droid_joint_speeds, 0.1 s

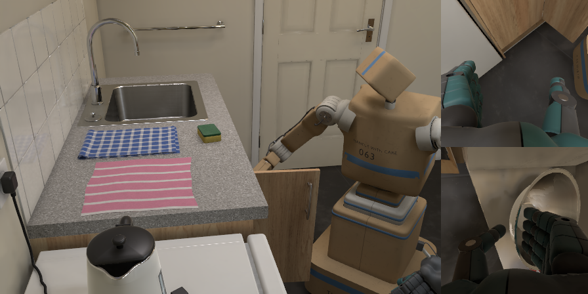R joints 3 42 81 -158 43 -117, 480 -613 271, 43 -30 -85, 44 -75 49, 37, tips 0 -33 181, 43 29 183, 14 29 183, -14 29 183, -43 29 183. L joints 37 47 91 83 -85 21, 643 267 574, 25 -63 -73, -97 -16 -19, 156, tips 0 97 180, 43 -93 183, 14 -93 183, -14 -93 183, -43 -93 183. Torso joints 155. Camera 1754 442 1550, -71 -55 -43, -61 79 -1

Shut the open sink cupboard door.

[-0.20, 0.29, 0.53, 0.10, 0.30, 0.29, 0.76, 0.000, 0.000, 0.000, 0.000, 0.000, 0.000, 0.000, 0.000, 0.000, 0.000, 0.000, 0.000, 0.000, 0.000, 0.000, 0.00, 0.00, 0.00, 0.00, 0.00, 0.00, 0.00, 0.000, 0.000, 0.000, 0.000, 0.000, 0.000, 0.000, 0.000, 0.000, 0.000, 0.000, 0.000, 0.000, 0.000, 0.000, 0.000]
